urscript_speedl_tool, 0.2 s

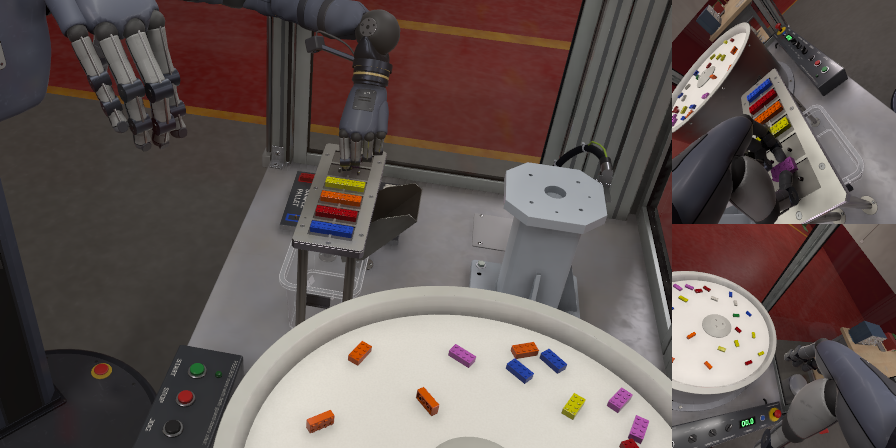R -153 341 587, 0 100 0, 68 0 -73, 96, tips 15 -12 123, 21 106 124, 4 106 125, -13 107 122, -28 104 102. L 66 747 1100, 0 100 0, 18 0 98, 4, tips 18 -33 106, 18 -59 108, 7 -44 69, -10 -40 61, -21 -40 55. Base. Camera 1721, 4 62 78, 100 -6 0

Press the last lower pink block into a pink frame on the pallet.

speedl(in_tool([0.000, 0.000, 0.000, 0.00, 0.00, 0.00]), a=5) # right
rq_move(0) # right
set_thumb([0.000, 0.000, 0.000]) # right
set_index([0.000, 0.000, 0.000]) # right
set_middle([0.000, 0.000, 0.000]) # right
set_ring([0.000, 0.000, 0.000]) # right
set_little([0.000, 0.000, 0.000]) # right
speedl(in_tool([0.000, 0.000, 0.000, 0.00, 0.00, 0.00]), a=5) # left
rq_move(255) # left
set_thumb([0.000, 0.000, 0.000]) # left
set_index([0.000, 0.000, 0.000]) # left
set_middle([0.000, 0.000, -0.009]) # left
set_ring([0.000, 0.000, -0.007]) # left
set_little([-0.001, -0.003, -0.006]) # left
set_base([0.000, 0.000, 0.00])
